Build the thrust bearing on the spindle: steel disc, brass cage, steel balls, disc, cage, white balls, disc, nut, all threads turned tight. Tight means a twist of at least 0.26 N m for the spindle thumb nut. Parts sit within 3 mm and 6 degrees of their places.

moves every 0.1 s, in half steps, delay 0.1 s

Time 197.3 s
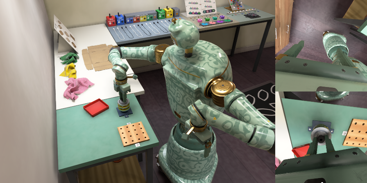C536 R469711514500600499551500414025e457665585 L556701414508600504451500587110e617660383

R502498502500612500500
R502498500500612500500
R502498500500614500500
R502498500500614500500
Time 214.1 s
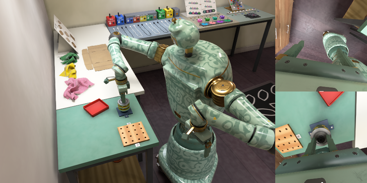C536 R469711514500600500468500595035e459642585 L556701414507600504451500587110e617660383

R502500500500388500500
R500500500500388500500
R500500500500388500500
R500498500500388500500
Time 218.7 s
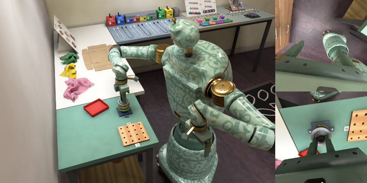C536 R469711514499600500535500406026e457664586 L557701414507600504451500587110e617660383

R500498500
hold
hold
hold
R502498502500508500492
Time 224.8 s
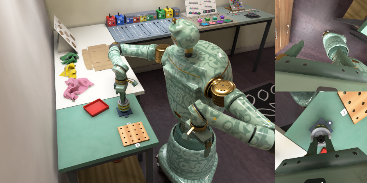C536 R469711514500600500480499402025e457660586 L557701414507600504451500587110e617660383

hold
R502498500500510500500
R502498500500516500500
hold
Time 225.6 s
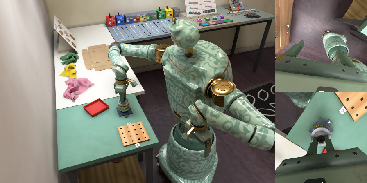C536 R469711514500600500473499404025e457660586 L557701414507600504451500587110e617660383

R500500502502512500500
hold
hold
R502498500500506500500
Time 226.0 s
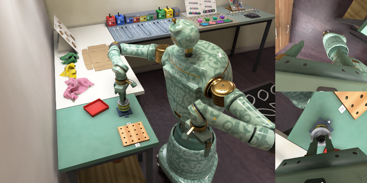C536 R469711514500600500469500405025e457659586 L557701414507600504451500587110e617660383

R502498500500510500500
R502498500500510500500
hold
hold
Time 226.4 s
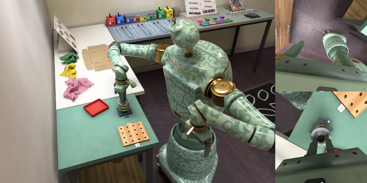C536 R469711514500600500464500407026e457659586 L556701414507600504451500587110e617660383

R500498502500510500500
R500498502500516502500
R500498502500512502500
hold
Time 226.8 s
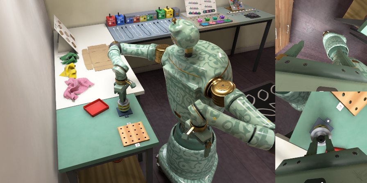C536 R469711514499600500458500409026e457658586 L557701414507600504451500587110e617660383

hold
R502500500500510500500
R502500500500516500500
R502498500500512500500
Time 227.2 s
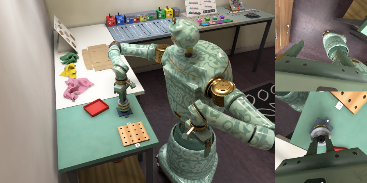C536 R469711514499600500454499411026e457658586 L557701414507600504451500587110e617660383

hold
hold
R500498502500502500525
hold
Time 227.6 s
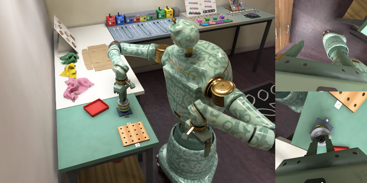C536 R469711514499600500452500413031e457658586 L556701414507600504451500587110e617660383

hold
hold
R502500500
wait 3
R500484500500498500540
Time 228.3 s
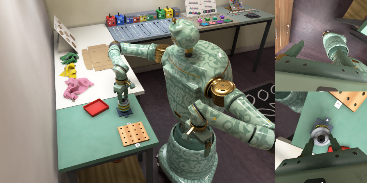C536 R469711514499600500451500413051e457658586 L557701414507600504451500587110e617660383

R500466502500498500540
R497444516500498500540
R495430538500500500526
R491434570
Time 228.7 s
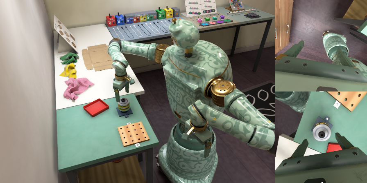C536 R468703516499600500452500412107e458654587 L556701414507600505451500587110e617660383

R487450591
R485462603500500498500
R485468601
R490476588
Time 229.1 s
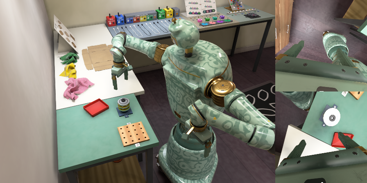C536 R465693535499600499452499412110e466650604 L556701414507600505451500587110e617660383

R491482570
R493488548
R495492528
R498496512500500500500
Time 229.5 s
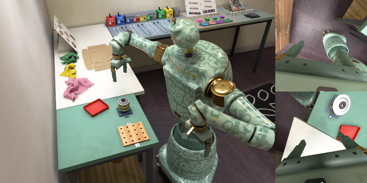C536 R464689548500600500452500412110e476652617 L557701414507600504450500587110e617660383

R499498504
hold
hold
hold
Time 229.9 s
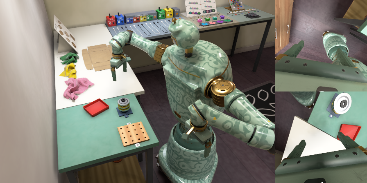C536 R463689549500600500452499412110e477652618 L557701414507600504451500587110e617660383

hold
hold
hold
hold
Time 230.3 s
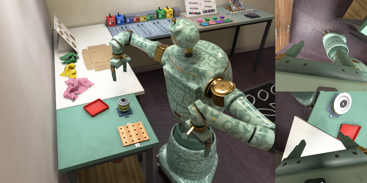C536 R463689549500600500452500412110e477652618 L557701414507600504451500587110e617660383

hold
hold
hold
hold
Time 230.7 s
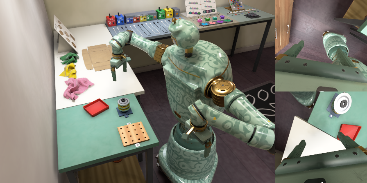C536 R463689549500600500452500412110e477652618 L557701414507600504451500587110e617660383

done
